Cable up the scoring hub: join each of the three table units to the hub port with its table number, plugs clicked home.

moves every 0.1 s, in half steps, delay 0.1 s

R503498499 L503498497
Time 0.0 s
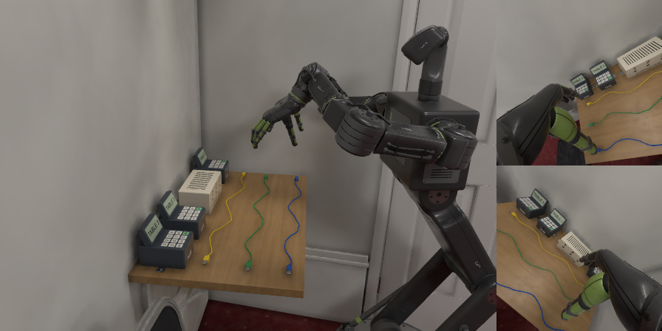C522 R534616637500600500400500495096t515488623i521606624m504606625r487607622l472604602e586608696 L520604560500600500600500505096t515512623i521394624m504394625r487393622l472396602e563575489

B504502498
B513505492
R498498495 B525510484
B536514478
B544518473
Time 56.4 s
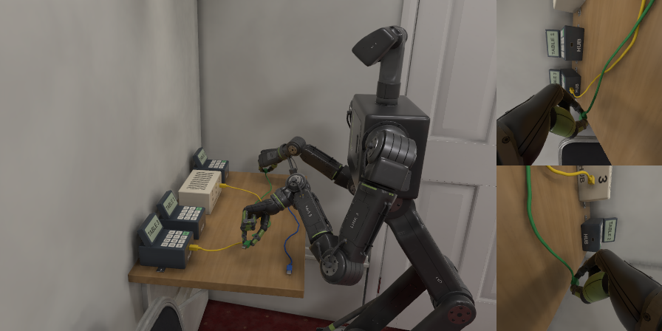C522 R520681699494571570400500491004t516532624i517558626m507545562r490543556l478541551e608671635 L500675538469571437589499455004t515467624i516442626m507455562r490458556l478458551e561666491

R494490499502484501500 L497490540500516500500
R486484498499468502500e526482554 L491482582500532500500e469496534
R480488500499462502500e526476563 L490486599502538501500e466494541
R478494501500460500500e523472565 L490494599503538499500e473494540
R477494498500460500500 L491498597501538498500e475492541
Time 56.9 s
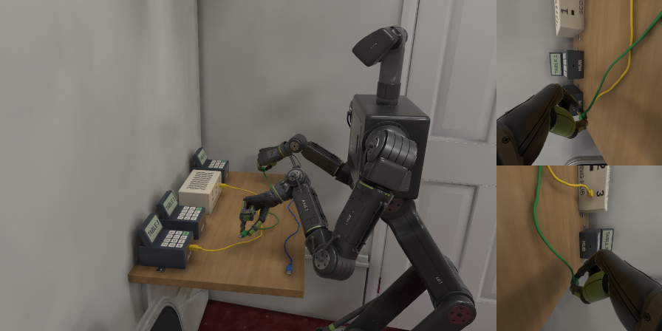C522 R516679699478570567405500469004t517533624i517558626m507545562r490543556l478541551e613666648 L498673556456571445577499437004t515467624i516442626m507455562r490458556l478458551e555665500

R477494498500462500500 L489498596500538500500e475490541
R477494498500462500500 L489498596502538501500e475488539
R477496498497462501500 L489498596502538501500e474486538
R477496498497462501500 L488498598502538501500e473482540
R477496498500460500500 L486498597503538499500e473480540
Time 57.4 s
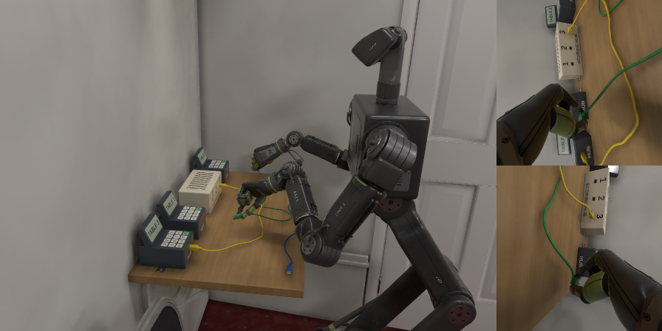C522 R508679698455571555422500437004t517533624i517558626m507545562r490543556l478541551e615657664 L494673584439571464551499414004t515467624i516442626m507455562r490458556l478458551e547662511

R476494500500460500500 L487498595503538499500e473478540
R476494500500462500500 L487500595502538501500e468472540
R476492500499462502500 L488498598502538501500e448454536
R474494499499462502500 L489500596503538499500e430434532
R474494499500462500500 L488508593503538499500e431424534
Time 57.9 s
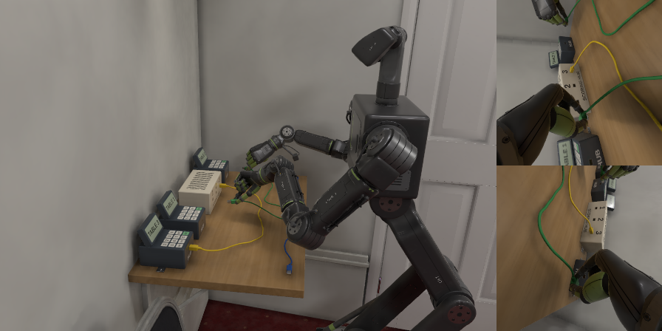C522 R500678698438570536450500414004t517533624i517558626m507545562r490543556l478541551e606650674 L489673612431571487518499402004t515467624i516442626m507455562r490458556l478458551e535651522

R476496500500462500500 L485516590503538499500e442422539
R476498500500462500500 L479522579503534499500e456424544
R475498497500464500500 L472526562503528499500e475442546
R472498494500474500500 L469518539503518499500
R473502492500488500500 L474508519
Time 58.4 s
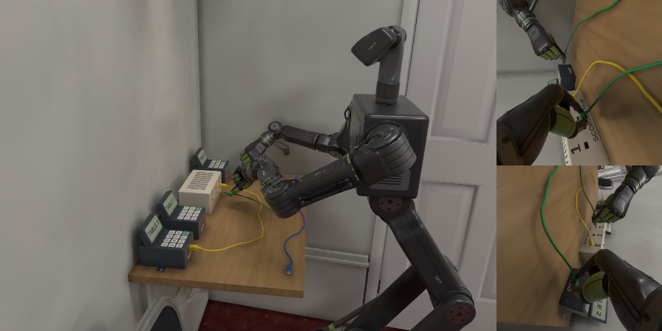C522 R492678698430570513482500402004t517533624i517558626m507545562r490543556l478541551e590644678 L483679634430571508489499401004t515467624i516442626m507455562r490458556l478458551e525634533

R484500492500496500500 L487500505
hold
hold
hold
L501498498
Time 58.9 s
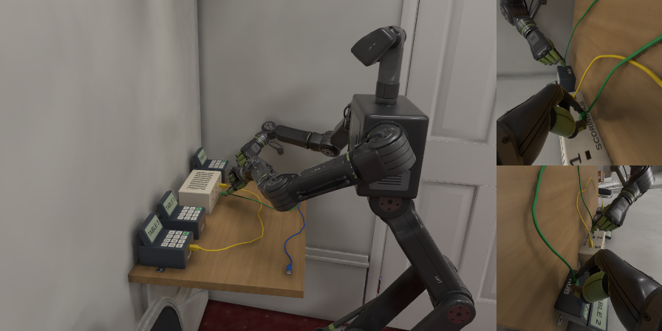C522 R489679697430570510485500401004t517533624i517558626m507545562r490543556l478541551e587644678 L480679636431571509487500401004t515467624i516442626m507455562r490458556l478458551e525634534

hold
hold
R502496496
Lt503484495r499499499
hold
hold
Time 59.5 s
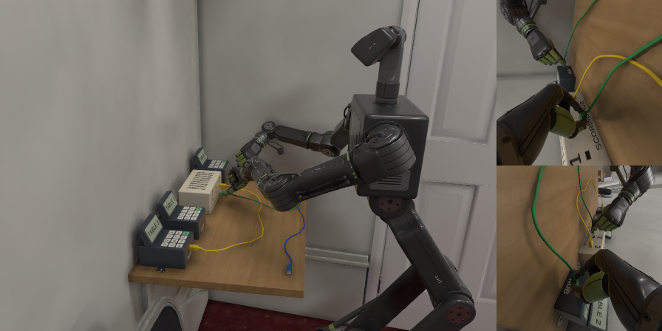C522 R489679697430570510485500401004t517533624i517558626m507545562r490543556l478541551e587644678 L480680636431571509487500401004t516467624i516442626m507455562r490457556l478458551e525634534

R495498496500496500500 L497496501500502500500
R489498495500492500500 L494494504
R489496495 L493494506
R493496497 L495496502
R495498496 L496496500
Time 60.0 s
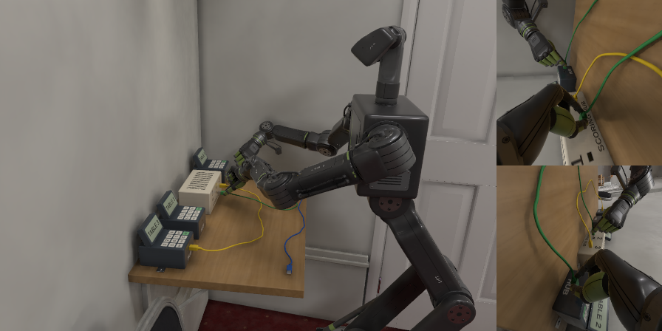C522 R487679696429570508489499401004t517533624i517558626m507545562r490543556l478541551e583643677 L479679637431571510486500401004t516467624i516442626m507455562r489457556l478458551e525632536

R495498496 L496498500
R493496497 L494498499
R492496498 L494496499
hold
L496498498
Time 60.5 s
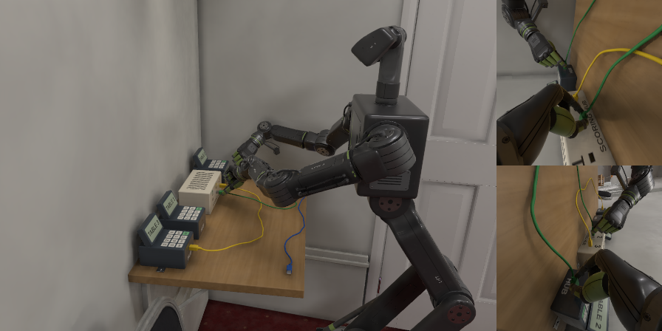C522 R485679696429570508489499401004t518533624i517558626m507545562r490543556l478541551e581643677 L477679638431571510486500401004t517468624i516442626m507455562r489457556l478458551e525631537

R498496499
Rt499514495 Lt500484495
hold
R498496499499498502500t501524490i504475488m500500501r500500501l500500501 L498498495500502500500t501474490i505526488m500500501r500500501
R501496503502496501500t503537481i507463477m500500502 L497496492500504500500t503461480i508538476l501501501
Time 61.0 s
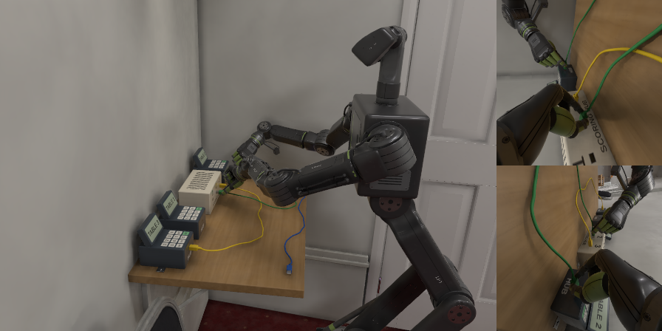C522 R485679696429571507489499401004t518533624i517558626m507545562r490543556l478541551e581643677 L477679638431571510486501401004t517468624i516442626m507455562r489457556l478458551e525631537

R499494506504494500500t504542476i509459472m500500501 L493496490500508500500t504456475i510542471l501501500
R494494508504494500500t504542476i510458472 L489498491498510499500i510543471
R490496508506496501500r500500499l500500499 L484500491498510499500r500500499l500500499
R486496507506498501500t504539478i510456471m500500499 L482500492500510500500t503459477i510545470
R486496507504498500500 L482500492500508500500
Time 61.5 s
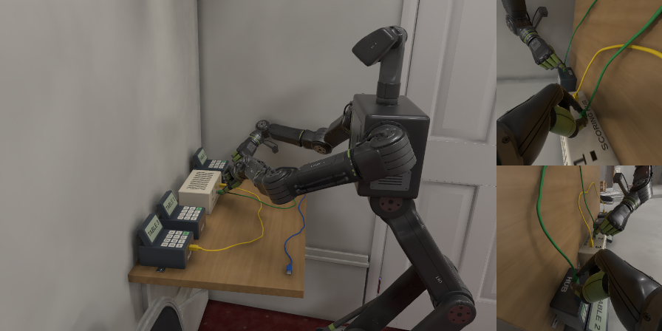C522 R484679697429570506494502400001t517536623i516560626m507545564r490543557l478542552e578641677 L476678637432572515479500402001t518464623i516440626m507455563r490457556l478459551e523629536

R482496510504498500500t503536479i511453469 L477500492499506502500t502463479i511548468m500500499
R478496510506500501500 L475500493499506502500
R476496509t501533481i511451468 L470502493499504502500t500465480i511550466
R473498510502504501500 L466502493500502500500
R472498509t499530484i512448467 L464502492t501463478i510548470
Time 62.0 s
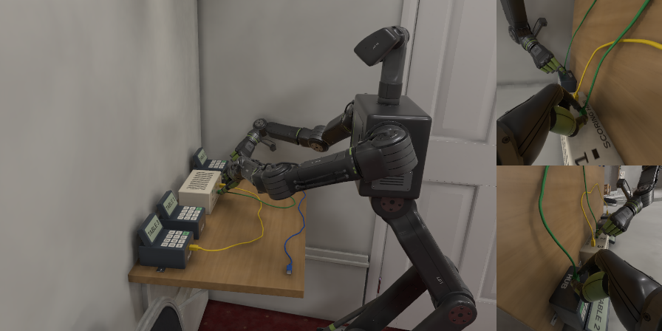C522 R483678698430571506497506400000t520542621i515565626m507545563r490543556l478542551e573638677 L475678637434572520471500404000t521460622i516437626m507455562r490457556l478459551e522625536

R471498506t501532480i511450470 L463502494
R470498504501500503500 L465504499
R478498499 L477506503501496503500
R490500493496506505500t497528483 L491506505501488503500e504500506
R501500489491510505500t498516492i506468488 L502504505501484503500t497480491i505531488e504506506
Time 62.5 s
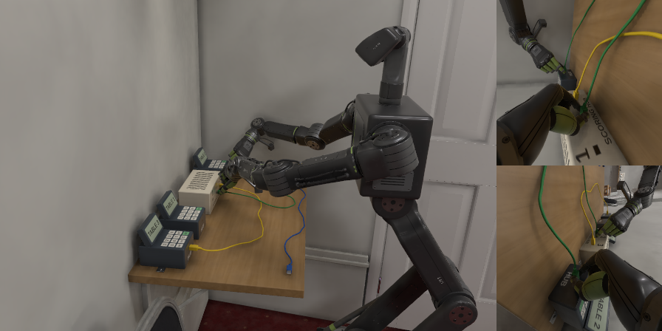C522 R481678699430572506497506400000t524546619i515567626m507545563r490543556l478542551e572637677 L473678637434572519472500404000t525457621i515436626m507455562r490457556l478459551e522624537

R506500487491508505500t500502499i501497500 L506502505502482501500t500498499i500503499
R506498487494506504500t501502499i500502500 L507502503502484501500t501500499i500498500
Ri500502500
R502498490498502499500 L504500500502496501500
Rt495498501i500494499m500499509r500498507l501498506
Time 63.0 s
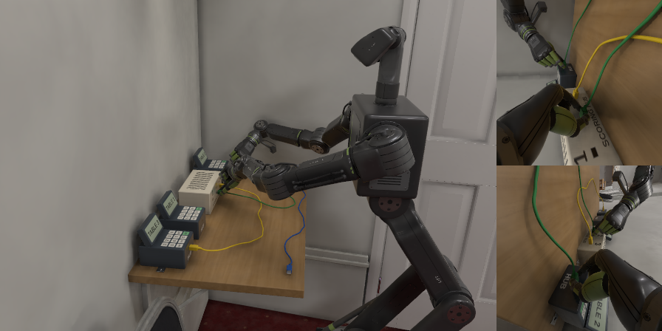C522 R482678698429570506492501400001t524540621i515567626m507545562r490543556l478542551e576641677 L473679637431572511483500401002t525462622i515434626m507455562r490457556l478459551e523627537

Rt491497502i501490498m499499511r500498510l501498508 Lt493504502i500504499m500502509r500502507l501502506
Rt492498501m499499506r500499505l501499504 L504498502t491506502
R499498497t495496501i500498499m500500502r500500502l500500502 L502496501t492507502i500501499
Rt498493501i500504500m500500502r500500502l500500502 L501498498500502500500t496507501i500497500r500500502
R507500499500498500500t499492501i500506500l500500502 L507498494500506500500t498506501i500495500m499500502r500500502l500500502
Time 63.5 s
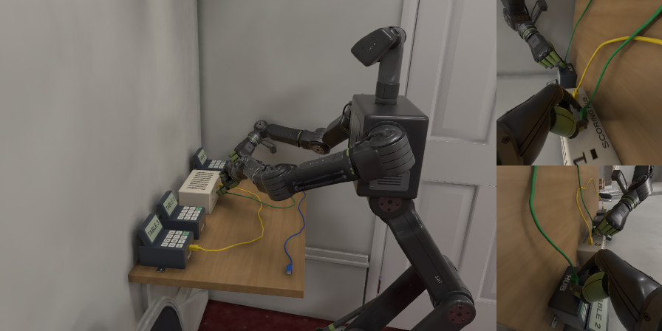C522 R482679697429571506492500400005t516533624i515562625m506543572r490541564l479540557e576641677 L474679638431572512483500401007t516469624i515437625m507457571r490459563l479461557e523627538

R512500499500494500500m500500502 L512500492501508503500m499500502r500500502
R512500497500494500500l500500501 L517500492501510503500m500500502r500500502
R511500496500496500500t500507500i500496500 L514500493500508500500t500493500i500505500m500500502r500500502l501500502
R505500498 L504498495500504500500
R501498498i500495500 Lt500493500i500506500
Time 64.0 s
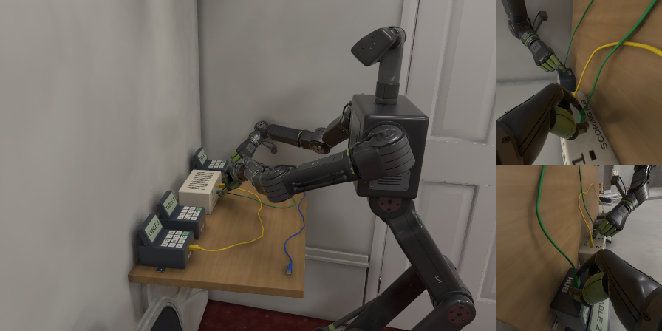C522 R484680697429571503495500400010t515529625i515565625m506543574r490540566l478539560e577641677 L476679637432571517477500403009t515470625i515435626m506457574r490459566l479461559e522627535

Rt500506500i500495500 L501498498t500494500i500506500
Ri500497500 Lt500496500i500502500
Rt500502499i500497499 Lt500494498i501506498m500499499r500500499l500500499
Rt500507497i501492497m500500499r500500499l501500499 Lt501488495i502512495m500500497r500500497l500500497
Rt501513495i502486495m500500497r500500497l501500497 Lt501484494i503517494
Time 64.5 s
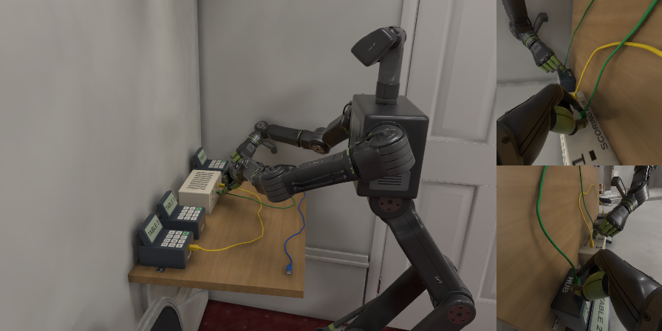C522 R484680697429571503495500400004t515534625i515562626m506544574r490540566l478539560e577641677 L476679637432571517476500403003t515466625i516438626m506456574r490459566l479461559e522627535

Rt501516494i502484494 L503496499t501484494i502515495m500500497r500500497l501500497
Ri502485495m500500497r500500497l501500497 Lm500500497r500500497l501499497
Rm500500497r500500497l500500498 Lt501484494m500500497
R503494497m500500497l500500498 L503494497m500500497r500500497l500500498
Rt501515495m500500497r500500497l500500498 Lm500500497l500500498
